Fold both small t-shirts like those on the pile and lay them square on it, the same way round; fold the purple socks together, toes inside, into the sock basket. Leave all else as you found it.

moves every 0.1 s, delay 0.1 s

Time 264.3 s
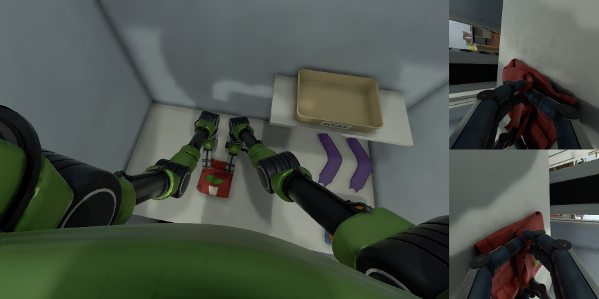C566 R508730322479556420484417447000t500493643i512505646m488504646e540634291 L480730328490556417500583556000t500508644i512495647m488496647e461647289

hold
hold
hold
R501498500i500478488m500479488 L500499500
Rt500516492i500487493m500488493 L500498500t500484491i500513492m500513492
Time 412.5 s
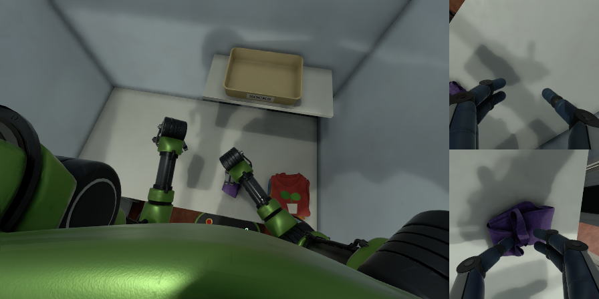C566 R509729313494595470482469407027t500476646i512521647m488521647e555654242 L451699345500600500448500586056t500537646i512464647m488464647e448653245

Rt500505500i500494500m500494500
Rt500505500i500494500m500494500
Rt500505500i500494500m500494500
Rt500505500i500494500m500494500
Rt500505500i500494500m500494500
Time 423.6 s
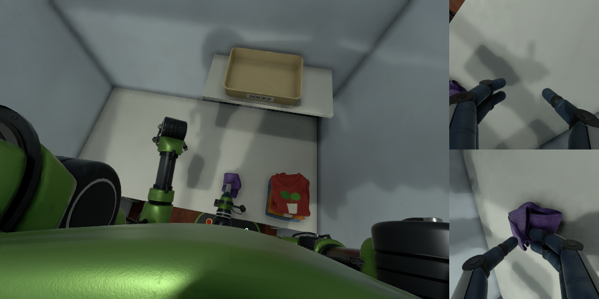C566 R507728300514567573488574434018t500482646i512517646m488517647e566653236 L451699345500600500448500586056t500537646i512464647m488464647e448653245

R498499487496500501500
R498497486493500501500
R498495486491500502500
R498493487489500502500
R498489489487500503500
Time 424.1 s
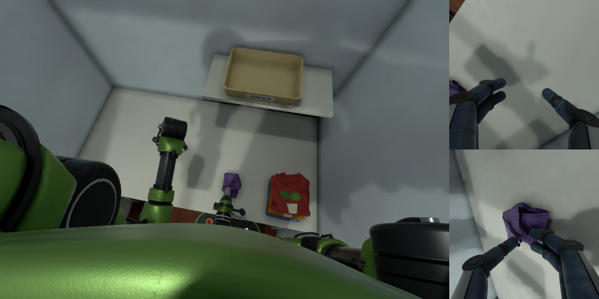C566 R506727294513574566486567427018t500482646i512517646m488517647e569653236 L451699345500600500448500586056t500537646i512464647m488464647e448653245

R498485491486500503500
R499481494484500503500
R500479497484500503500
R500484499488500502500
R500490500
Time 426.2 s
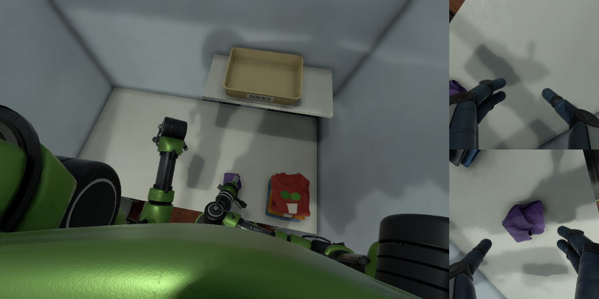C566 R508717299507593536440533427104t500439646i512560647m488560647e570653232 L451699345500600500448500586056t500537646i512464647m488464647e448653245

R503501508498522508500
R503501507498522507500
R503501507498522507500
R503501506497521507500
R503502506497521508500
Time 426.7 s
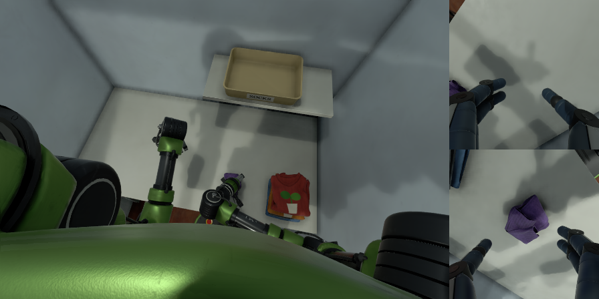C566 R509718302507595531418523448104t500439646i512560647m488560647e564654234 L451699345500600500448500586056t500537646i512464647m488464647e448653245

R503502506498521508500
R503503505498521507500
R502503505498521507500
R502504505497520506500
R502505504496520506500
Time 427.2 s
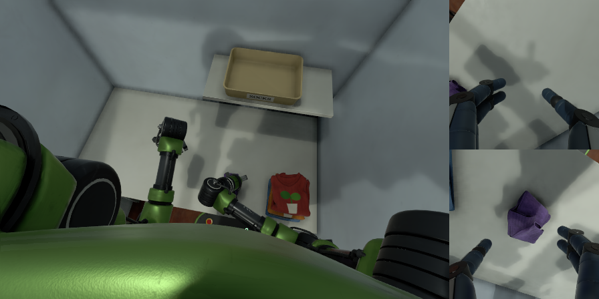C566 R510719305505596526404512474104t500439646i512560647m488560647e559654237 L451699345500600500448500586056t500537646i512464647m488464647e448653245

R502505504496519505500
R501506504496518505500
R501507503496517504500
R501508503497516504500
R502508502497514503500
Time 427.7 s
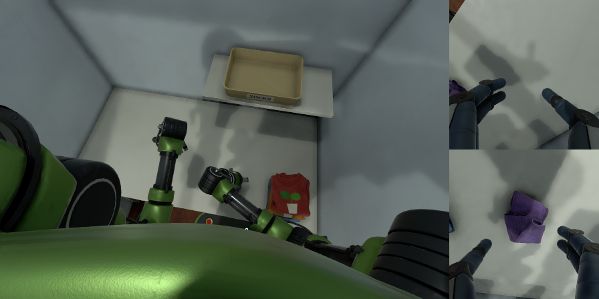C566 R510722307504598519400504499104t500439646i512560647m488560647e555654240 L451699345500600500448500586056t500537646i512464647m488464647e448653245

R501507502497513503500
R501506502497511503500
R501504501498508502500
hold
R500500499
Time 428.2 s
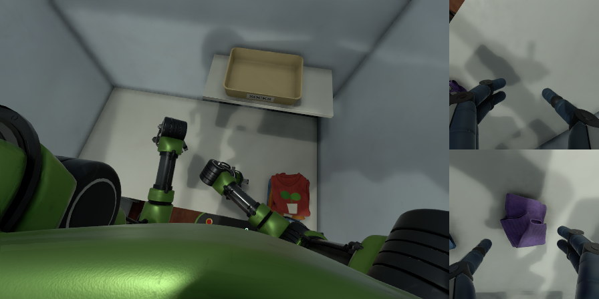C566 R511724308503599515401501515104t500439646i512560647m488560647e553653243 L451699345500600500448500586056t500537646i512464647m488464647e448653245

hold
hold
hold
R500509500497500501500
R500519501493500502500
R500527503489500502500
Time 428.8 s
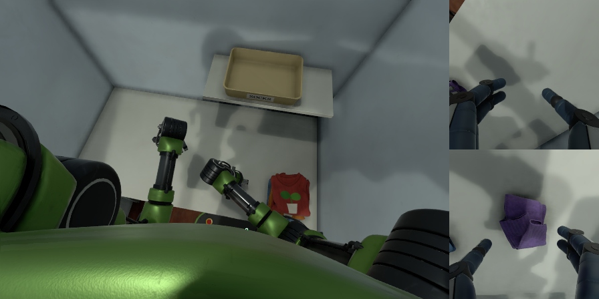C566 R511727308502599512401500515104t500439646i512560647m488560647e552653244 L451699345500600500448500586056t500537646i512464647m488464647e448653245

R501528503489500502500
R500524502491500502500
R501519500494500501500
R500512499
R501507499
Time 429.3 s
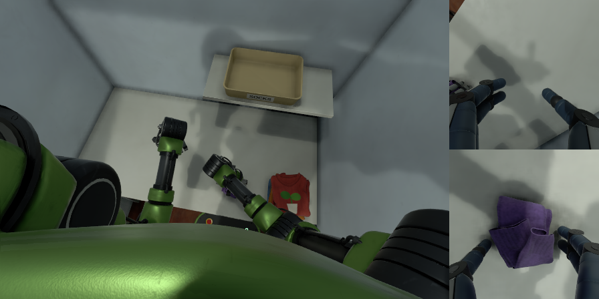C566 R511736308500600500401500515104t500439646i512560647m488560647e547652250 L451699345500600500448500586056t500537646i512464647m488464647e448653245

hold
hold
hold
Rt500503500i500497500m500496500
Rt500511500i500489500m500488500
Ri500489500m500488500
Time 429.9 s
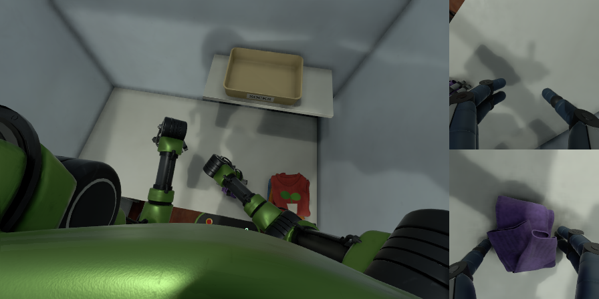C566 R511737308500600500401500515097t500442646i512556647m488556647e547652250 L451699345500600500448500586056t500537646i512464647m488464647e448653245

Rt500510500i500489500m500488500
Rt500510499i500489500m500488500
Rt500511500i500488500m500488500
Rt500511500i500488500m500489500
Rt500505500i500495500m500495500
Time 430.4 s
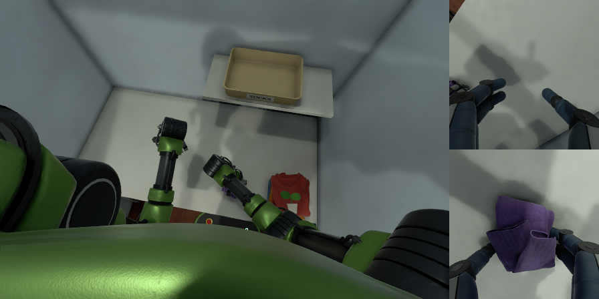C566 R511737308500600500401500515063t500459646i512539647m488538647e547652250 L451699345500600500448500586056t500537646i512464647m488464647e448653245

Rt500505500i500495500m500496500
Rt500506499i500496499m500496499
R500500499t500516497i500487498m500488498
Rt500525493i500480496m500481496
Rt500517496i500485498m500485498
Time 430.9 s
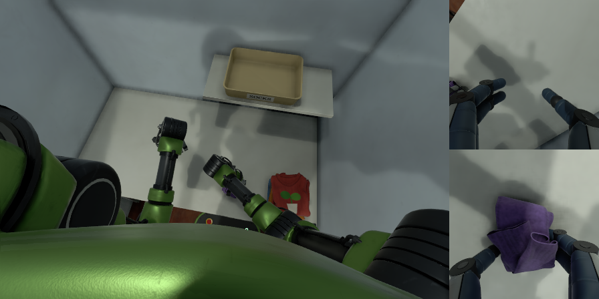C566 R511737308500600500401500515034t500475643i512527645m488526645e547652250 L451699345500600500448500586056t500537646i512464647m488464647e448653245

Rt500506500i500493500m500492500
Rt500495504i500501502m500500502
Rt500492504i500504502m500504502
Ri500502502m500503502
Rt500497501i500501501m500501501
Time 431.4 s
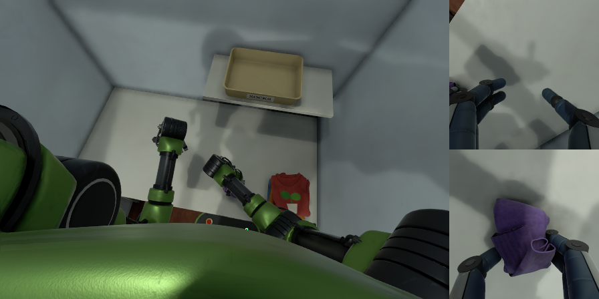C566 R511737308500600500401500515029t500476645i512523647m488522646e547652250 L451699345500600500448500586056t500537646i512464647m488464647e448653245

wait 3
Rt500499500i500501500m500502500
Rt500498500i500502500m500503500
Rm500504500
Rt500498501i500502500
Rt500498501
hold
hold
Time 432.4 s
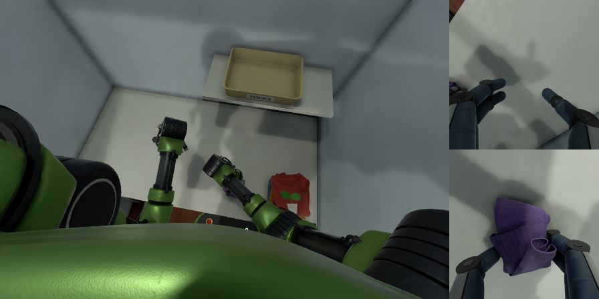C566 R511737308500600500401500515034t500474646i512525647m488525646e547652250 L451699345500600500448500586056t500537646i512464647m488464647e448653245

R501497499t500498500
R501493499
R501487500501497500500
R500483500502494500500t500501500
R501479501502489500500t500501500
R502477501502486499500
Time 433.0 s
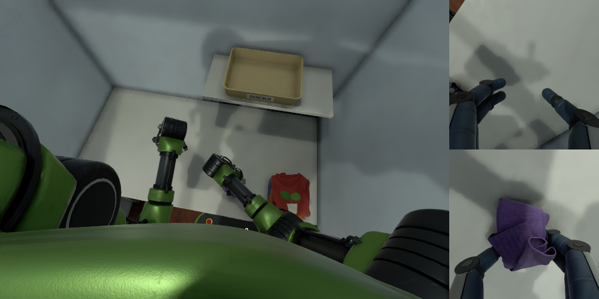C566 R511733309500600501401500511035t500473646i512525647m488525646e548652249 L451699345500600500448500586056t500537646i512464647m488464647e448653245

R502482501502488499500
hold
hold
hold
hold
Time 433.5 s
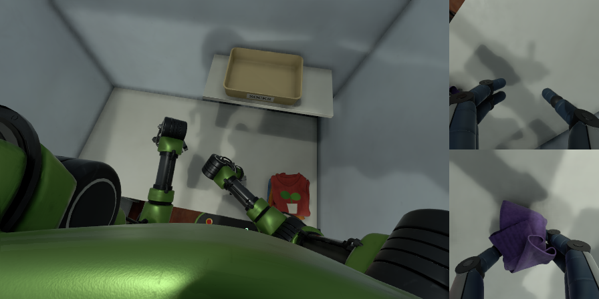C566 R511728309501600503400501499035t500474646i512525647m488525646e550653246 L451699345500600500448500586056t500537646i512464647m488464647e448653245

hold
R500501499500501500500
R500508498499506501500
R499515497498511501500
R499520497498513501500
R499520497498512501500
R500516498498508501500
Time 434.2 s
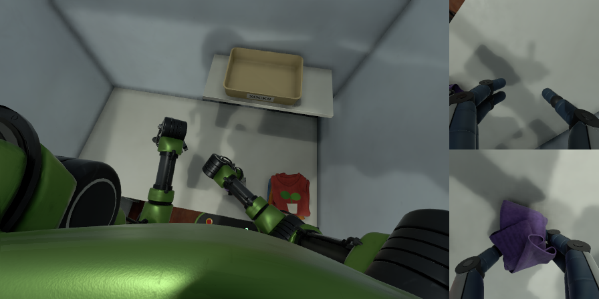C566 R511733309500600501400500510035t500474646i512525647m488525646e548652249 L451699345500600500448500586056t500537646i512464647m488464647e448653245

R500512498
hold
hold
hold
hold
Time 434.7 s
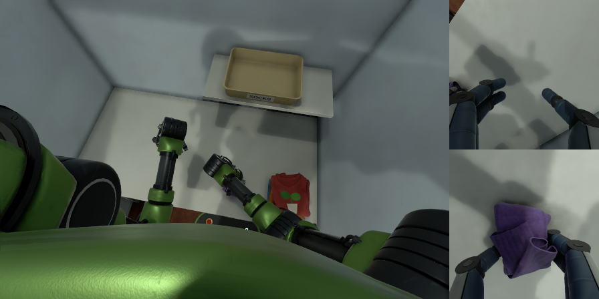C566 R511737308500600500401500515034t500474646i512525647m488525646e547652250 L451699345500600500448500586056t500537646i512464647m488464647e448653245

hold
Rt500492500i500509500m500508500
Rt500483500i500517500m500517500
Rt500476500i500524500m500524500
Rt500474500i500527500m500527500
Rm500519500
hold
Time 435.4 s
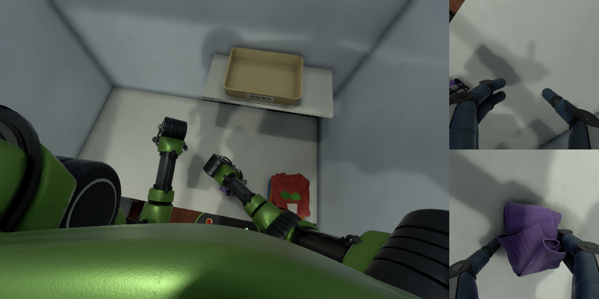C566 R511737308500600500401500515087t500447646i512551647m488551647e547652250 L451699345500600500448500586056t500537646i512464647m488464647e448653245

hold
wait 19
R501499499
R501498499
R501494499501500500500
R500490499502500499500
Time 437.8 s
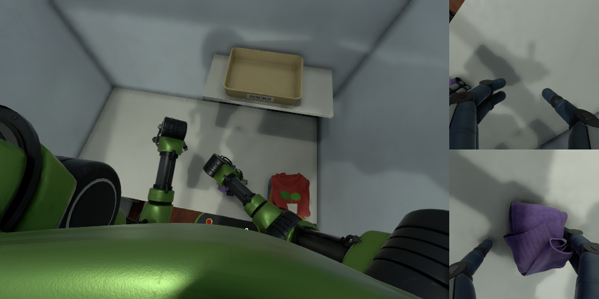C566 R511736308500600500401500515100t500441646i512558647m488558647e547652250 L451699345500600500448500586056t500537646i512464647m488464647e448653245

R500485499504500499500
R500481498507500498500
R501477498510500498500
R500475497511500498500
R500478498510500498500
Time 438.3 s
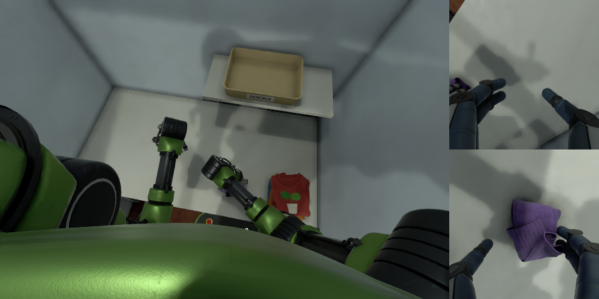C566 R511729308502600510401501515100t500441646i512558647m488558647e551653245 L451699345500600500448500586056t500537646i512464647m488464647e448653245

hold
hold
R501498499501500500500
hold
hold
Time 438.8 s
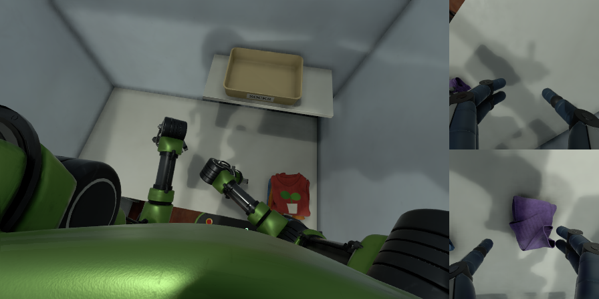C566 R511725308503599515401501515100t500441646i512558647m488558647e552653243 L451699345500600500448500586056t500537646i512464647m488464647e448653245

R499495501503500500500
R497490502506500499500
R495485504509500498500
R494482506511500498500
R494482507511500498500
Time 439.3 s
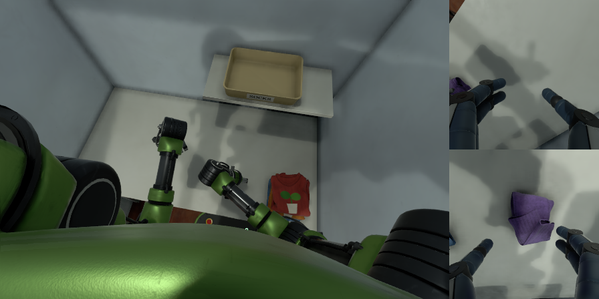C566 R509721310505597523401501515100t500441646i512558647m488558647e553653243 L451699345500600500448500586056t500537646i512464647m488464647e448653245

R495483507510500498500
R497488505507500499500
hold
hold
hold
